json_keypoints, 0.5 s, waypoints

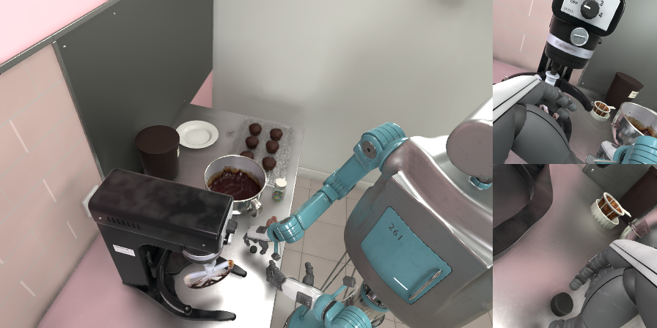R 334 -332 27, 0 0 -100, 50 -87 0, 29, tips 15 14 125, 16 73 125, 6 43 74. L 355 -132 259, -39 -81 -44, -90 43 -1, 88, tips 15 5 124, 21 -99 126, 4 -98 125. Camera 715 150 1076, -37 -60 -71, -89 46 8
{"right": {"points": [333.8, -332.3, 147.2, 321.9, -310.9, 27.2, 346.4, -353.6, 27.3], "thumb": [14.9, 14.0, 124.6], "index": [15.6, 73.1, 125.3], "middle": [6.0, 43.5, 73.9]}, "left": {"points": [401.7, -35.0, 311.3, 306.4, -108.8, 258.4, 403.9, -155.8, 259.0], "thumb": [15.3, 4.9, 124.2], "index": [21.1, -98.5, 125.5], "middle": [4.2, -98.2, 125.2]}}

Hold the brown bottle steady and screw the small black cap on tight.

{"right": {"points": [333.6, -332.3, 133.4, 323.0, -313.2, 13.4, 344.8, -351.3, 13.4], "thumb": [15.1, 19.4, 124.4], "index": [14.5, 73.7, 125.6], "middle": [5.9, 43.4, 73.9]}, "left": {"points": [401.7, -35.0, 311.3, 306.2, -108.7, 258.4, 404.2, -155.9, 259.0], "thumb": [15.4, 5.3, 123.9], "index": [21.1, -98.6, 124.9], "middle": [4.1, -98.4, 125.2]}}
